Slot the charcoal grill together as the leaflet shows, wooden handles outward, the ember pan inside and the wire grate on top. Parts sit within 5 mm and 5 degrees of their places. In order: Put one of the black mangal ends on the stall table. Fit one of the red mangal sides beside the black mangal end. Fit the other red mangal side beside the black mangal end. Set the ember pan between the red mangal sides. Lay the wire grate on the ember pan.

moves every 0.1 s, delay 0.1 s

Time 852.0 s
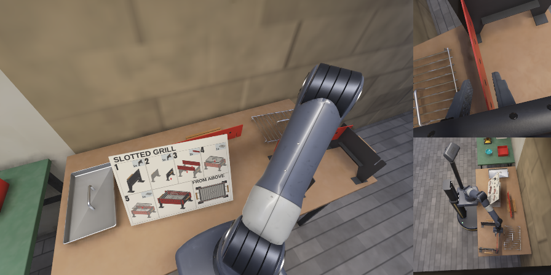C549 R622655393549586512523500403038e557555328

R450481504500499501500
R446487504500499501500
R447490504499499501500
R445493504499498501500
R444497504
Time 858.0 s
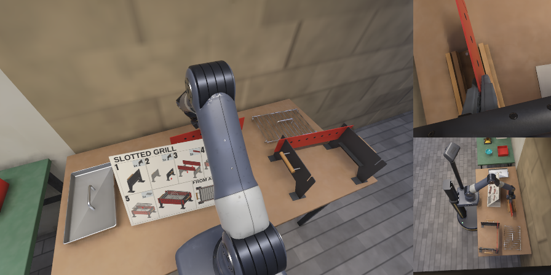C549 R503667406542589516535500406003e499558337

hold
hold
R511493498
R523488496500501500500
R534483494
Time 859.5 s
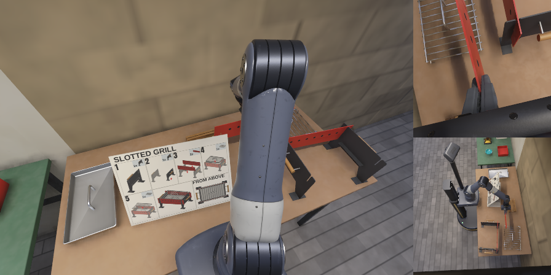C549 R556643398543589514530500405003e524542322

R548481486500501499500
R547483482500502499500
R546486479
R546489476
R545491473500502500500
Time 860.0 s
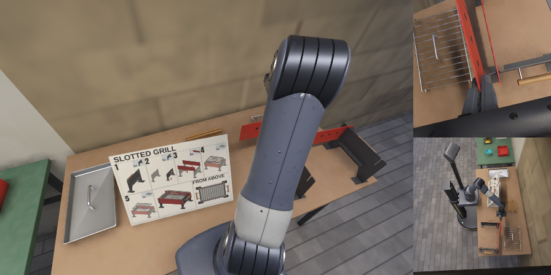C549 R582636389543589513528500404003e534538314

R544493470
R543495468
R542497466500502499500
R540497467
R539497467
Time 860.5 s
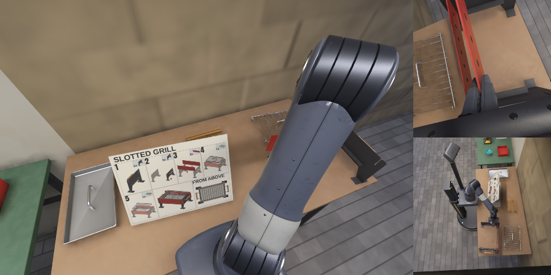C549 R606634372544589512526500403003e542535306

R540497466500501500500
R540498466500502500500
R540498467
R536499471500502499500
R530502475
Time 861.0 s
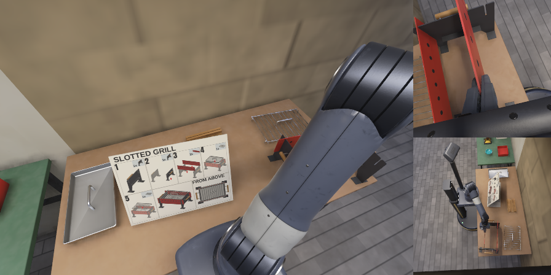C549 R628634354544589511524500403003e550535300

R521507481500501500500
R512510489
R504507495
R500501499
hold
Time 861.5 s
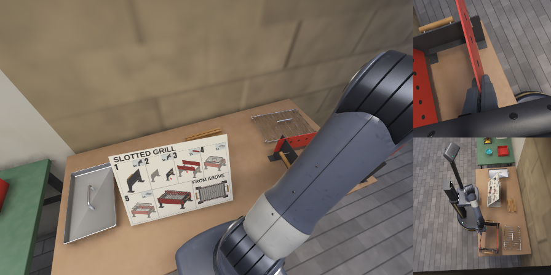C549 R637639347544589510523500403003e557537298

hold
hold
hold
R498497500
R497497500
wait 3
R500504500
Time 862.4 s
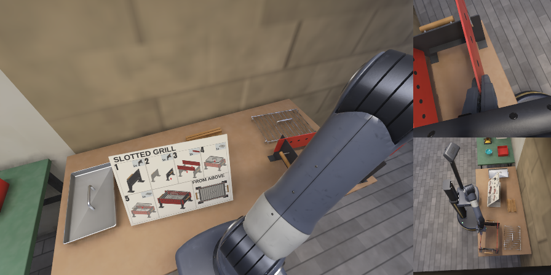C549 R637638347544589510523500403003e556537298

R500511500
R500515500
R499516500
R498517500
R498517500
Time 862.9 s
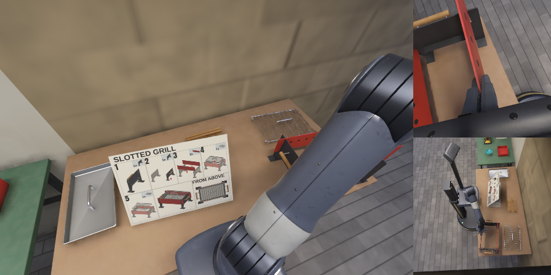C549 R637645347544589510523500403003e559540301

R499515499
R499512499
R498510499
R498511499
R499511500
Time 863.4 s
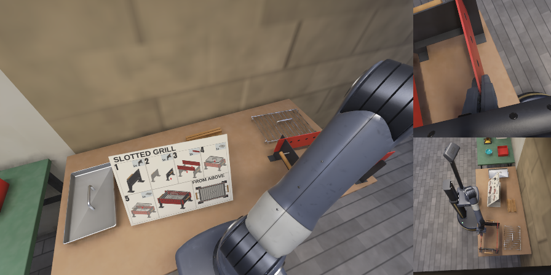C549 R637655347544589510523500403003e563543304

R499512500
R498512499
R498511499
R499510499
R499508500
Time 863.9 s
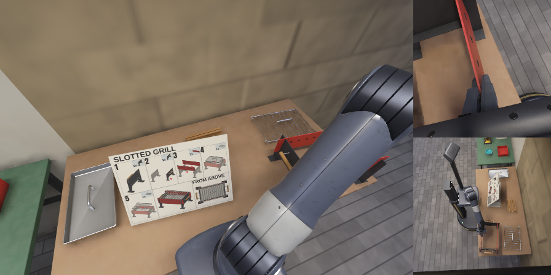C549 R637663347544589510523500403003e567547307

R499503500
hold
hold
R499501499500500500516
R499500499
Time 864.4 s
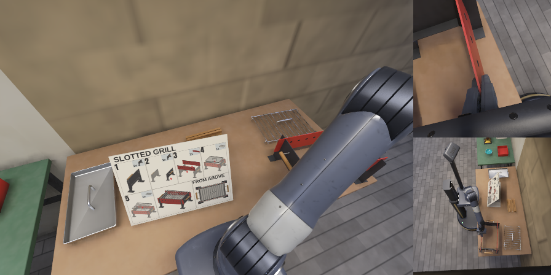C549 R637664347544589510523500403003e568548308

hold
hold
hold
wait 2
R497487500500500500532
R494474499
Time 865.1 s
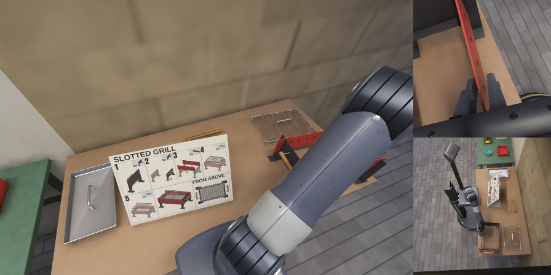C549 R637664347544589510523500403019e568548308

R483468496
R470470493
R459477491
R450486489
R448491489
